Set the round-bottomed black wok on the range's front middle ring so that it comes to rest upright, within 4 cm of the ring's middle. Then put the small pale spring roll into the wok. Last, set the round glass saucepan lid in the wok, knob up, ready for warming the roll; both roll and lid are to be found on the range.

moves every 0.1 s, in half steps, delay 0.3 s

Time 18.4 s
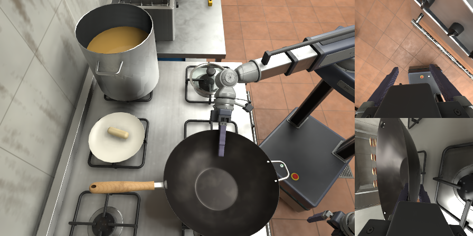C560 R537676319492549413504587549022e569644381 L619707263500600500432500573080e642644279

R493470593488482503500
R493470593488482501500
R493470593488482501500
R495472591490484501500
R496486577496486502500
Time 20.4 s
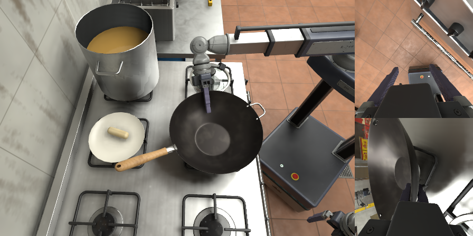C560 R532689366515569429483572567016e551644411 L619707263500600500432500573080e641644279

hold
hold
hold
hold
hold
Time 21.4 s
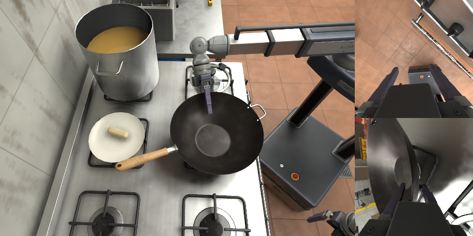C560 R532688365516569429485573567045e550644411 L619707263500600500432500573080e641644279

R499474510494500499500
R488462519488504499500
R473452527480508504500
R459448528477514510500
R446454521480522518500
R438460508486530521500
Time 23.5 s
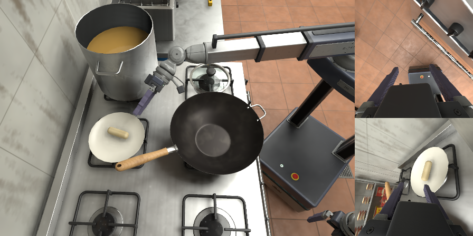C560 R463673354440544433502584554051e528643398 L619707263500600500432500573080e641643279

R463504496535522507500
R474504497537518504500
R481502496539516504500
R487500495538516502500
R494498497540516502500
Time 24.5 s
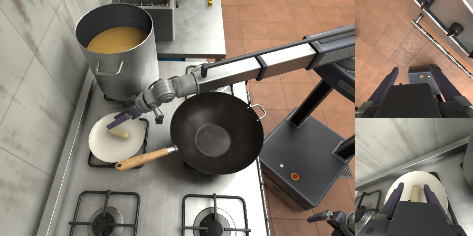C560 R442682351419559492521541589051e519643362 L619707263500600500432500573080e641643279

R509478489536512496500
R509476491530510497500
R509476491524508498500
R506478495516506498500
R504480496510504499500
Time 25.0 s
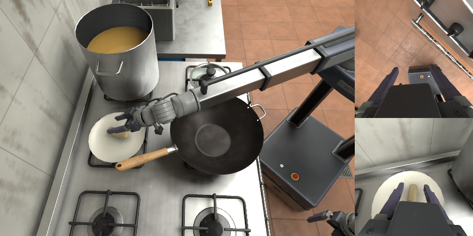C560 R443682349421559519531510595051e519643345 L619707263500600500432500573080e641643279

R504482498
hold
hold
R502488500498500496500
R504496500497500492500
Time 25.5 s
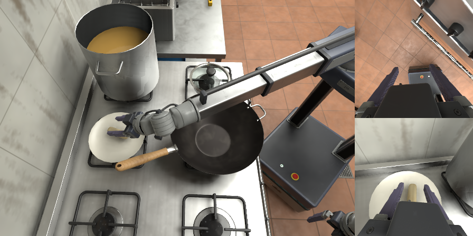C560 R444681348423557528534500594051e518643340 L619707263500600500432500573080e641643279

R504506500495500486500
R506516497494500482500
R506520497492500479500
R506520495492498479497
R506514497492500481500
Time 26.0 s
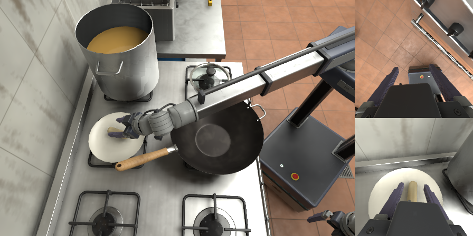C560 R445686347428564526534500594051e515643341 L619707263500600500432500573080e641643279

R508508497494500484500
R506500497497500488500
R504492500497500492497
hold
R504484502500500500497
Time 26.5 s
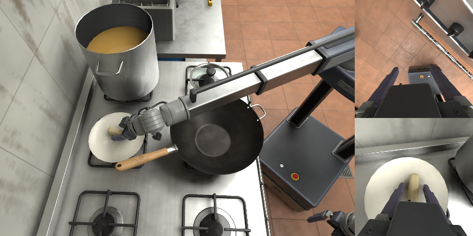C560 R445693347438575522534500594048e510643342 L619707263500600500432500573080e641643279

R504482500500500500500
R502482500500500500497
hold
R502482500500500500497
hold
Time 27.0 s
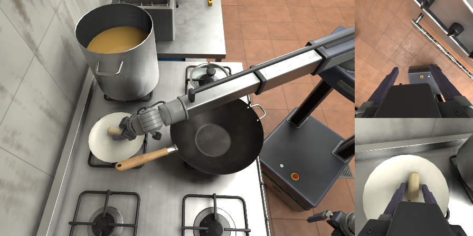C560 R445694347439576522534500594039e509644343 L619707263500600500432500573080e641644279

R504482500500500500497
hold
R502480500500500500497
hold
R502482500500500500497
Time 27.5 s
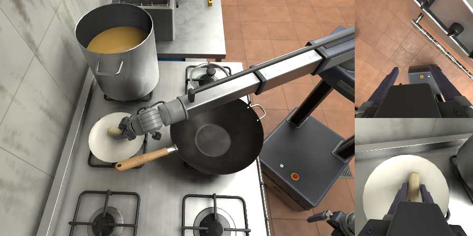C560 R445694347439576522534500594033e509644343 L619707263500600500432500573080e641644279

hold
R504482500500500500497
hold
R502478500500500502500
R500472500501500506500
R500462500503500512500
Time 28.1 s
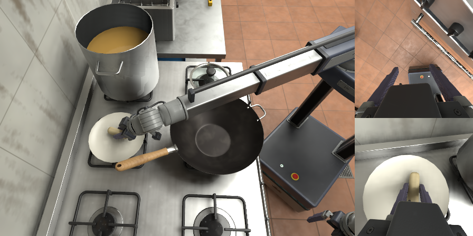C560 R445694347439576522534500594026e509644343 L619707263500600500432500573080e641644279

R498448502508500519497
R498440502511500525496
R498436500509500525508
R500442500506500522500
R500452500506500516508
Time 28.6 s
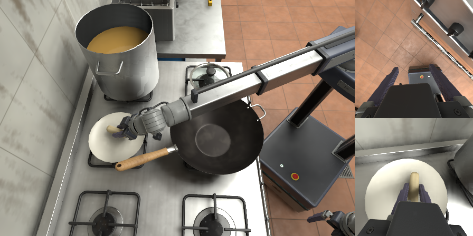C560 R445689347432569525534500594024e514644341 L619707263500600500432500573080e641644279

R502464500
R502474500502500504500
hold
hold
hold
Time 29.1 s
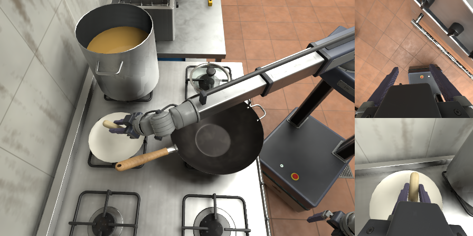C560 R444682347423557528534500594024e518644340 L619707263500600500432500573080e641644279

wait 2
R502478500 L504488500
R502466500e478482502 L504474500e482482498
R504448500e478466502 L502458500e482466498
R504438502e480456502 L502448500e480456498
R504440500e480458500 L502452500e480458498
R502454500e478472500 L502466500e480472498
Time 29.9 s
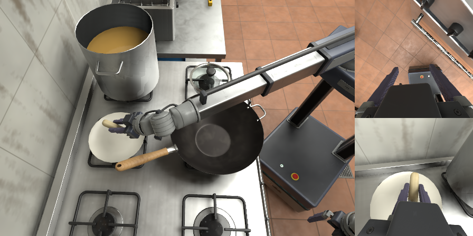C560 R444679347423557528534500594023e518640340 L619705263500600500432500573080e642640279

hold
hold
hold
R512474499500500504500 L504494500
R522464500503500510500
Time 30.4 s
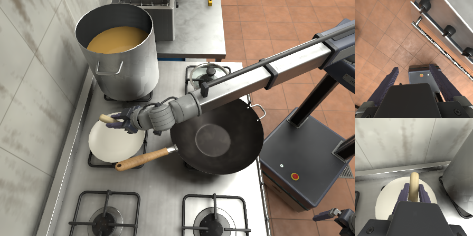C560 R444672347423557528534500594023e518634340 L619698263500600500432500573080e641634279

R544450498506498516500
R564440498506498522500
R588440497504496522500
R602446498504496520500
R612458499501498512500
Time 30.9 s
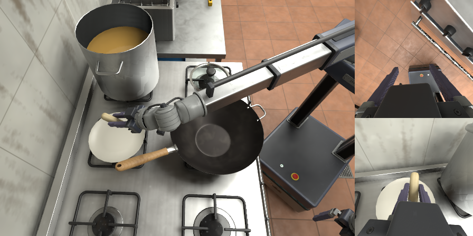C560 R448669347419552529534500594023e524634340 L619698263500600500432500573080e642634279

R616472497499498506500
R616486497496498500500
R618496496496500496500
R616508497495500490500
R616518495494500484500
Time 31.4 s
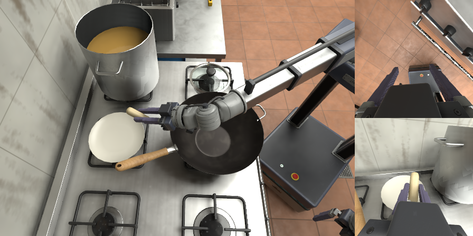C560 R475661347412540527530503595023e557634343 L619698263500600500432500573080e642634279

R614530495492500479500
R612540493491500473500
R610548491493502469500
R607552489492502465500
R603552486492502463500
